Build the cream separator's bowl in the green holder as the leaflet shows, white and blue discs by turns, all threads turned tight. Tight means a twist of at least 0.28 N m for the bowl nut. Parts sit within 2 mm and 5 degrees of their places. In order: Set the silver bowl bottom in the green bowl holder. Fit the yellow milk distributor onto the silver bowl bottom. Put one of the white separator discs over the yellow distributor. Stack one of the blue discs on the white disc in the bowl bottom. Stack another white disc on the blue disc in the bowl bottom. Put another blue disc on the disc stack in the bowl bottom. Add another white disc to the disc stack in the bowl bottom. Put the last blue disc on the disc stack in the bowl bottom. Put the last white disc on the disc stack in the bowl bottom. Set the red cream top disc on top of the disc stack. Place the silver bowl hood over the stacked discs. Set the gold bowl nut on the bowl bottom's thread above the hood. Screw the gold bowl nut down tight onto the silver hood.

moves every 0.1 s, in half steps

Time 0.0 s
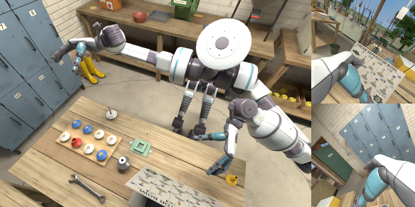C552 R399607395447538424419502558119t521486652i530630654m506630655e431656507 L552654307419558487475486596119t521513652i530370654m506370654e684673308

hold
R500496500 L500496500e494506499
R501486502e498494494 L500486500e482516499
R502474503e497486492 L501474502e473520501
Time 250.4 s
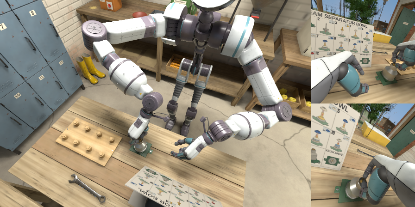C552 R483693340500600500426500433003t523542633i526575636m509555581e425599437 L530697330436571530543500590019t521470653i522415655m509446593e682680377

R500502503500506500500
R501502502500510500500
R502502499500512500500t502520489i500480487m500500499
R503502497502510499500
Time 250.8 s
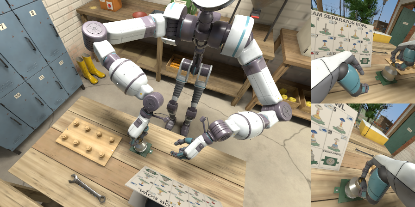C552 R483693341500600500423500436002t525542633i532575636m509555581e426600436 L529697330436571530543500590019t521470653i522415655m509446593e682680377

Rt503521489i499479487m500501499
R502502499501502502500
R500502500
hold
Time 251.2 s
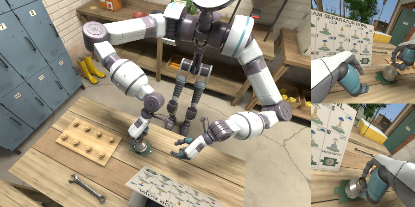C552 R483693340500600500421500439003t524542633i530575636m509556579e426600435 L529697330436571530543500590019t521470653i522415655m509446593e682680377

Rt504516492i500482490m500500499
Rt501506497i499494497m500500499
Rt500499500i501500500m500500501
Ri502501500m500500501
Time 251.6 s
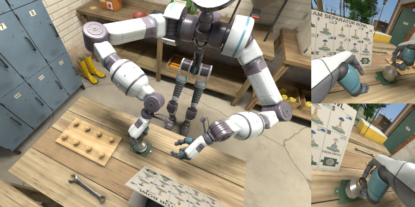C552 R483693340500600500421500439003t523542633i528575636m509556579e426600435 L530697330436571530543500590019t521470653i522415655m509446593e682680377

Rt501498500
Rt500498500i501502500
Rt500496500i501504500
Rt500493500i499507500m500499504
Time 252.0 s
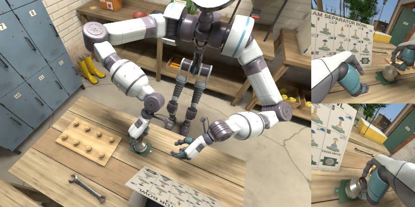C552 R483693340500600500421500439007t524540633i530578636m509556580e426600435 L530697330436571530543500590019t521470653i522415655m509446593e682680377

Ri497506499m500498508
Ri497503499m500498509
Ri497500499m499500507
Rm499500505
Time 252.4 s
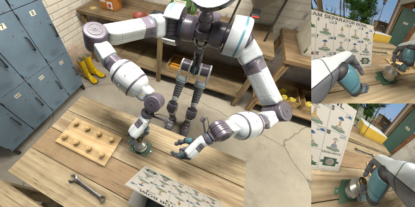C552 R483693340500600500421500439014t524534633i526583635m509554590e426600435 L529697330436571530543500590019t521470653i522415655m509446593e682680377

hold
Rm500500502
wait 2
R500500500500476500500e488492520
R499500498500456500500
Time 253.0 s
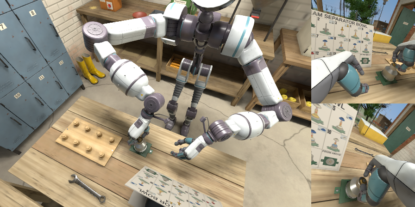C552 R483693340500600501424500435014t524534633i526583635m508554592e426600436 L530697329436571530543500590019t521470653i522415655m509446593e682680377

R497498500499464498500
R498498501499484498500
hold
hold
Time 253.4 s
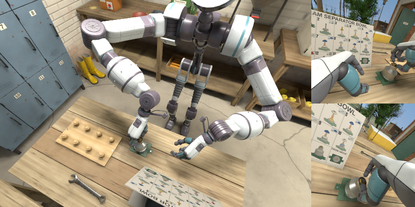C552 R482693340500600500436500423014t524534633i526583635m508554592e423599440 L529697330436571530543500590019t521470653i522415655m509446593e682680377

hold
hold
R500500500500506500500t500503500i500497500
R500500500500510500500t500505500i500496500
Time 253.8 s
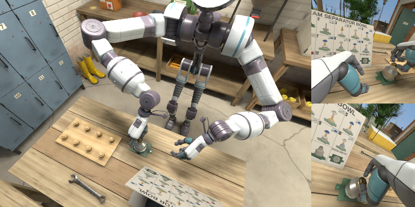C552 R483693340500600500435500424014t524534633i526582635m508554592e423599440 L529697330436571530543500590019t521470653i522415655m509446593e682680377

R502502499500508500500i500496500
R502502499500504500500i500496500
Ri500496500
Rt500501500i500495500
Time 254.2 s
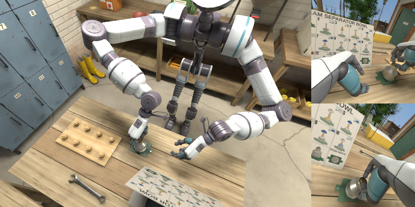C552 R483693340500600500432500427006t524539633i526577635m508554592e424600439 L530697330436571530543500590019t521470653i522415655m509446593e682680377

Rt500502500i500495500
Rt500503500i500501500
R501500502t500504500i500501500
Rt501502498i501496498
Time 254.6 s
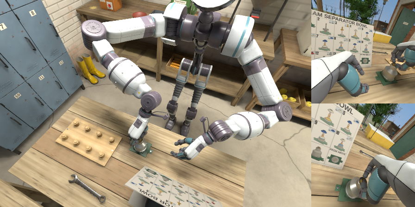C552 R483693340500600500432500427003t524541634i526576635m508554593e424600439 L529697330436571530543500590019t521470653i522415655m509446593e682680377

Ri501494498m500500498
hold
Rt500502499m500500497
Rt500503499
Rt500504499i501495498m500500498
Rt500505499i501494498m500500498
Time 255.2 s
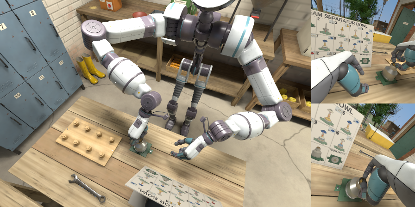C552 R483693340500600500432500427004t524541633i527575635m508554588e424600439 L529697330436571530543500590019t521470653i522415655m509446593e682680377

Ri501493497
Rt500506498
Ri501492496m500500499
R500502500500504500500t501507497i502491496
R500500500500508500500
R501500502500512500500e508496488
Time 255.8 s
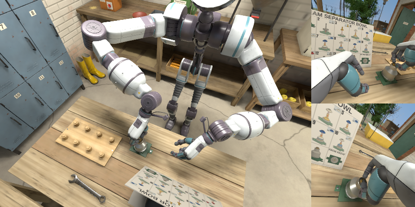C552 R483693340500600500430500429003t524541633i527575636m508554587e424600438 L529697330436571530543500590019t521470653i522415655m509446593e682680377

R501500502500514500500t501508496i501490495m500500498
R501500502500516500500
R501502502500516500500t502510496i502488495
R501502502500516500500
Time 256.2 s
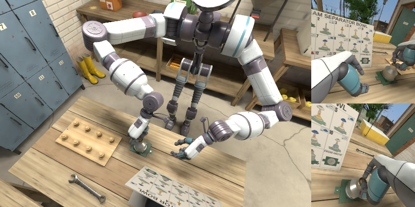C552 R483693340500600500424500435003t523541633i527574636m508554585e426600436 L530697330436571530543500590019t521470653i522415655m509446593e682680378

R501502502501514502500t502511496i502487494m500500499
R501502502501512502500t503512495i502487493
hold
hold
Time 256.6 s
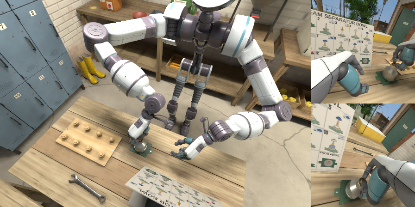C552 R483693340500600500418500442003t522541633i527574636m509554584e427600434 L530697329436571530543500590019t521470653i522415655m509446593e682680378

Rt504514494i502485492m500501499
hold
R501502502500502500500
R501502502500506500500t504515493i503484491m500500499
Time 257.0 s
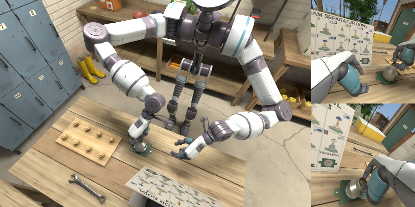C552 R483693340500600500418500443004t522541633i527574636m508555583e427600434 L530697330436571530543500590019t521470653i522415655m509446593e682680378

R501502502500510500500
R501502502500512500500t505516492i504483490m500500499
R501502502500510500500
R501502502500508500500
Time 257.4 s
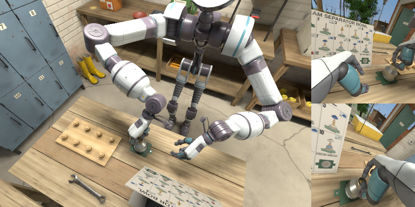C552 R483693340500600500415500448003t524541633i531574636m509555582e428601433 L529697330436571530543500590019t521470653i522415655m509446593e682680377

Rt503517491i499482489m500500499e505494493
R502502499
Rt503519491i498481489m500500498
hold
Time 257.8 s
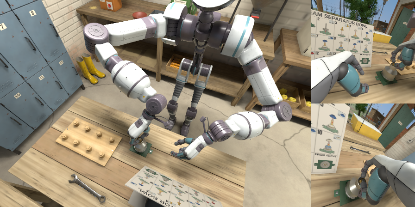C552 R483693340500600500414500450003t523541633i532573636m509555581e428600432 L529697330436571530543500590019t521470653i522415655m509446593e682680377

hold
R500504503500504500500t507520489i505480487
R500504503500508500500
R501504502501510502500t507521488i505479486m500500499
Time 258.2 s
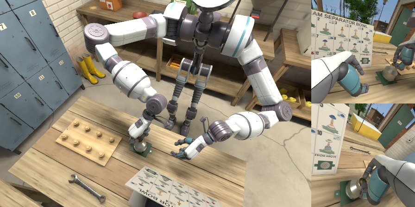C552 R483693340500600500413500451003t522541633i526574636m509555580e429600432 L530697330436571530543500590019t521470653i522415655m509446593e682680377

R501504502501512502500
R500504503500510500500
hold
hold
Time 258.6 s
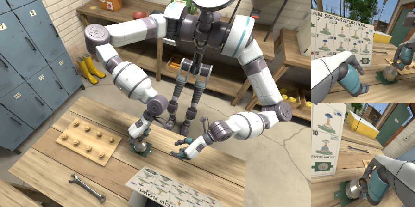C552 R483693340500600500411500455003t522541633i526574636m509555579e429601431 L530697330436571530543500590019t521470653i522415655m509446593e682680377

Rt505516493i503484491
Rt502505498i501495498
Rt500499500i500501500
hold
Rt500498500i500501500
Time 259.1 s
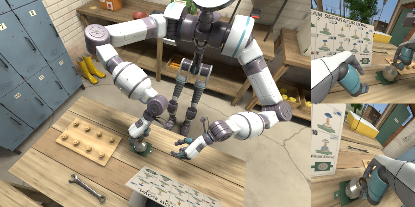C552 R483693340500600500410500456004t522541633i526576637m509555579e429601431 L529697330436571530543500590019t521470653i522415655m509446593e682680377

Rt500498500i500501500
Rt500496500i500503500
Rt501493500i499508499m500499504
Ri499509498m500500507
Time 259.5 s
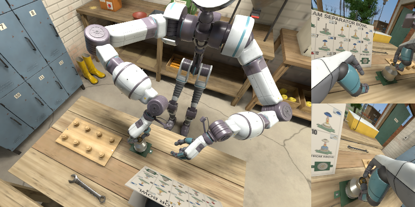C552 R483693340500600500410500456013t523535633i526581636m509554582e429601430 L530697330436571530543500590019t521470653i522415655m509446593e682680377

Rt501497500i499504499m500500507
Rt501500500m500500508
Rm500500506
Ri500499500m500500505
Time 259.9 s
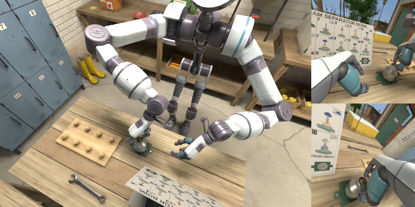C552 R483693340500600500410500456015t524534633i526583635m509554591e430601430 L529697330436571530543500590019t521470653i522415655m509446593e682680377

hold
hold
hold
R500500500500476500500
R499500498500454500500e475486539
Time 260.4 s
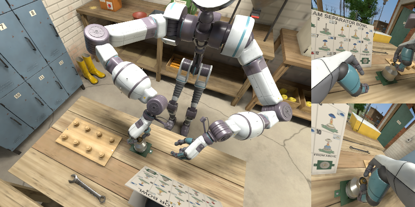C552 R483693340500600500415500447015t524534633i526583635m509554593e429601431 L530697329436571530543500590019t521470653i522415655m509446593e682680377

R497498500500460500500
R498498501
hold
hold
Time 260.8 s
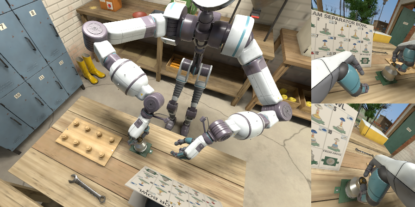C552 R483693340500600500422500437015t524534633i526583635m509554593e426599435 L529697330436571530543500590019t521470653i522415655m509446593e682680378

hold
R500500500500506500500t500503500i500497500
R498500501500510500500t501504500i501495500
R500500500500508500500t500504500
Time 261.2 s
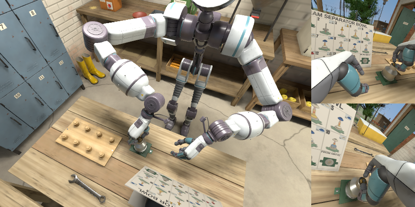C552 R483693340500600500420500440010t524536633i526579635m509554593e427600435 L529697330436571530543500590019t521470653i522415655m509446593e682680378

Ri500495500
Ri500495500
Rt500502500i500495500
Rt500502500i500498500
Rt500503500i500501500
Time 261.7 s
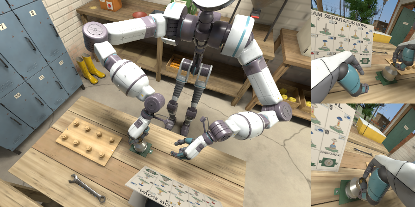C552 R483693340500600500419500441005t524540633i526575636m509554593e427600434 L529697330436571530543500590019t521470653i522415655m509446593e682680377

Rt500504500
Rt500504500
Rt501502499i501495498
Rm500500498
Rm500500497
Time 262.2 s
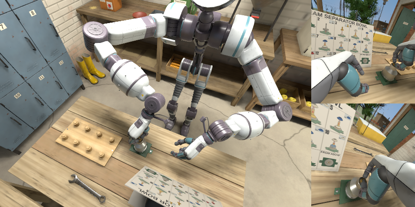C552 R483693340500600500419500441003t524541633i527575635m509555592e427600434 L530697330436571530543500590019t521470653i522415655m509446593e682680378

Rt500503498
Rt500504498i500495498m500500498
Rt501505498i501495498m500500498
hold
Rt501506498i501493498m500500498
hold
R501502502500504500500t501507497i501492497
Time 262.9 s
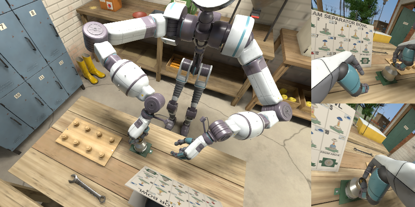C552 R483693340500600500419500441004t524541633i527574636m509555587e427600434 L529697330436571530543500590019t521470653i522415655m509446593e682680378

R501502502500510500500
R501502502500514500500t501509496i501491496m500500499
R501502502500514500500
R501502502500514500500i502490495m500500498
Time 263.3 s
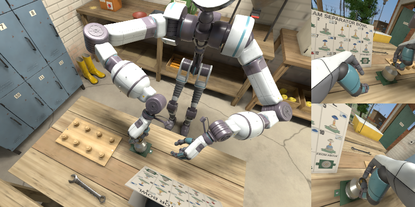C552 R483693340500600500414500448003t523541633i527574636m509555586e428600433 L529697330436571530543500590019t521470653i522415655m509446593e682680378

R501502502500516500500t503510496
R500502500502516499500
R500502500503516500500t503511495i502489494m500500499
R501502502501512502500
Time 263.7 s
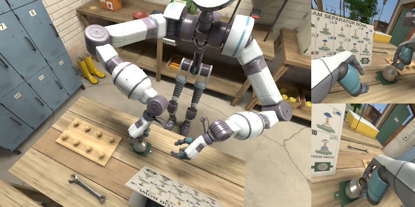C552 R483693340500600500410500457003t522541633i527575636m509555585e429601431 L529697330436571530543500590019t521470653i522415655m509446593e682680378

R501502502t504512494i502488493
R501502502500504500500
Rt504513494i502486493m500500499
hold
Rt505514493m500500499
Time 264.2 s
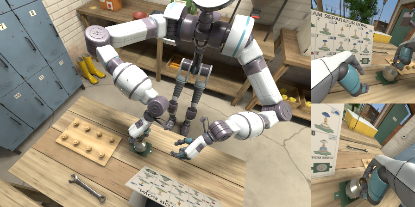C552 R483693340500600500409500459003t521541633i526575636m509555584e430602430 L529697330436571530543500590019t521470653i522415655m509446593e682680378

R500502503500506500500t506515493i503485492m500500499
R500502503500510500500e506494492
R501502502500512500500t506516492i503484491m500500499e510500487
R501502502500512500500
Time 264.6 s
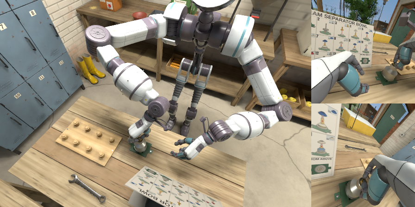C552 R483693340500600500407500463003t521541633i526575636m509555583e431601429 L529697330436571530543500590019t521470653i522415655m509446593e682680377

Rt506517491i503483490m500500499
R500502503500506500500
Rt508518491i504482490m500500499
hold
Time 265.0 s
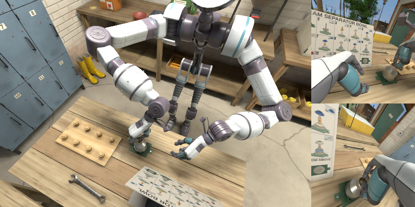C552 R483693340500600500406500466003t523541633i530574636m509555582e431602428 L529697330436571530543500590019t521470653i522415655m509446593e682680377

Rt507519490i503481489m500501499
hold
R502502499501504502500t505520489i500480488m500500499
R501504502501508502500
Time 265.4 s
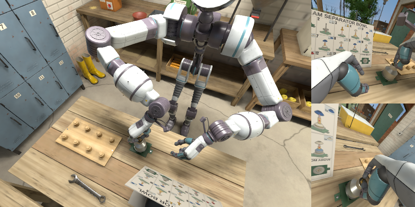C552 R483693340500600500406500467003t521541633i526575636m509555581e431602428 L530697329436571530543500590019t521470653i522415655m509446593e682680377

R503502503500512500500t508521488m500500499
R501502504500514500500
Rt509522488i505479487m500501499
hold
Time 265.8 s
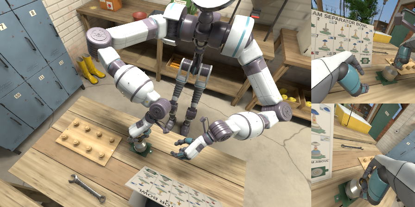C552 R483693340500600500404500472004t521541633i526575636m509556579e432602426 L529697329436571530543500590019t521470653i522415655m509446593e682680377

R500504503500504500500
hold
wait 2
Rt507517491i504483490m500500499
Rt502506497i501494497m500500499
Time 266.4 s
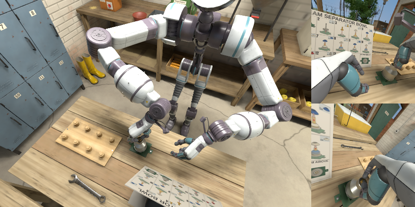C552 R483693340500600500404500472004t522541633i528575636m509556579e432602427 L529697330436571530543500590019t521470653i522415655m509446593e682680377

Rt500499500i499500500m500500501
R501502502i498501500m500500501
R501502502t499498500i499501500
Ri500501500
R500500500500502500500t499496500i499503500
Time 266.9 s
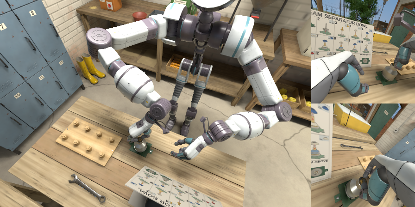C552 R483693340500600500404500473006t521540633i526576636m509556580e432603426 L529697330436571530543500590019t521470653i522415655m509446593e682680377

R500500500t501494500i499508499m500499504
Rt502495500i499508499m500498508
Rt503497500i500504499m500498509
Rm500500507
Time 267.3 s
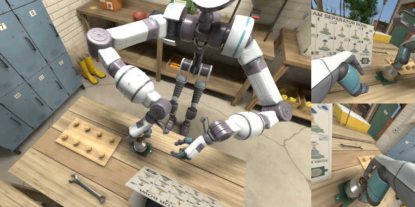C552 R483693340500600500403500474015t523534633i525584635m509554587e432603426 L529697330436571530543500590019t521470653i522415655m509446593e682680377

Ri500499500m500500505
Ri500499500
Rm500500502
hold
hold
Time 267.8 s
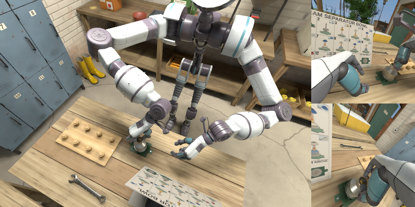C552 R483693340500600500403500474015t524534633i526583635m509554592e432603426 L529697330436571530543500590019t521470653i522415655m509446593e682680377

R500486500t500496500i499503500
R500470500t500493500i499507500e500480503
R498446501t500490502i499510501e495464512
R495434507499498498500t498489508i498511507e489460522
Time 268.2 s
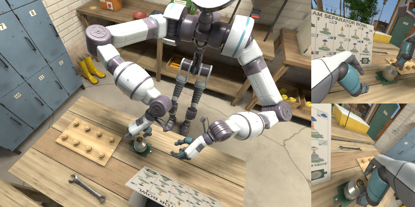C552 R483688340500600500403500474025t524527634i525590636m509554592e432599427 L529697330436571530543500590019t521470653i522415655m509446593e682680377

R483428520496492498500t497489513i497510512
R467442535493486495500t498491515i497510516
R445452553489480493500t500491512i499509512
R434460568485476492500t502491506i500506505e426490642
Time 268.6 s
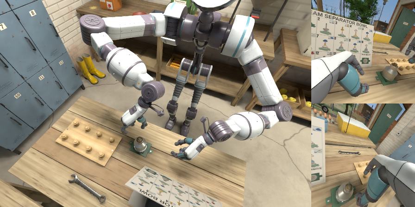C552 R475674348503600494407501464048t522512652i521606654m509554592e424594441 L530697329436571530543500590019t521470653i522415655m509446593e682680378

R426462577482472491500t502488503i500509502e428500664
R425462578482470491500t502489501i500511500e435500681
R426464577482472491500t501488500i500512500e449504686
R431464570482474491500t498488500i500509500e465516677
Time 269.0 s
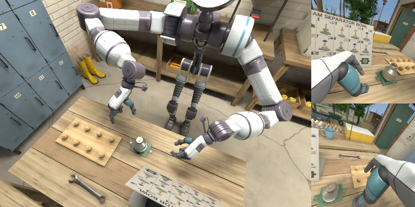C552 R461666363511598483416500446069t524498653i521619655m509554592e411593476 L529697330436571530543500590019t521470653i522415655m509446593e682680377

R448476556488480492500t497488499i500510499e478522640
R465486537493486495500t498491498i500508498
R483492514
R494496502499498498500
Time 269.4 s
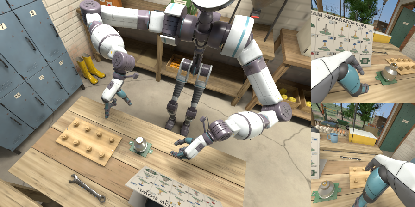C552 R454663369516597480421500439083t521487652i521626654m509554592e408597496 L529697330436571530543500590019t521470653i522415655m509446593e682680377

hold
hold
hold
hold
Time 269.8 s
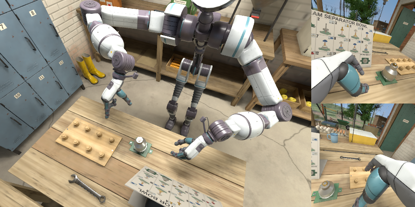C552 R454663369516597480421500438083t521486652i521625654m509554592e408597497 L529697330436571530543500590019t521470653i522415655m509446593e682680377

hold
hold
hold
hold
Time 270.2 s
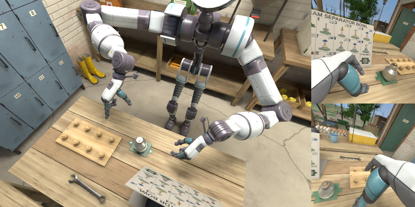C552 R454663369516597480421500439083t521486652i521625654m509554592e408597497 L530697330436571530543500590019t521470653i522415655m509446593e682680377

hold
hold
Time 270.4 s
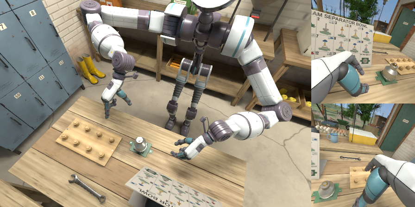C552 R454663369516597480421500439083t521486652i521625654m509554592e408597497 L529697330436571530543500590019t521470653i522415655m509446593e682680377

hold
hold
hold
hold
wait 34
done
